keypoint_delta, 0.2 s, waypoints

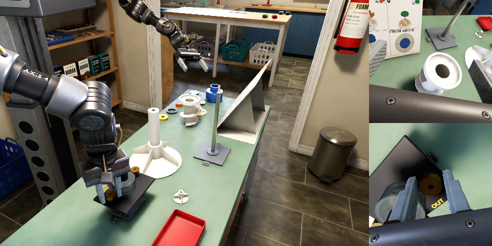R -187 510 480, 0 100 0, -83 0 -55, 33. L 62 371 1140, 42 41 -81, -84 -17 -52, 110. Base. Camera 1356, 1 51 86, 100 -2 0

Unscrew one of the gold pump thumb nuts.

R497500500504500463497500534 L500500501 B500500500
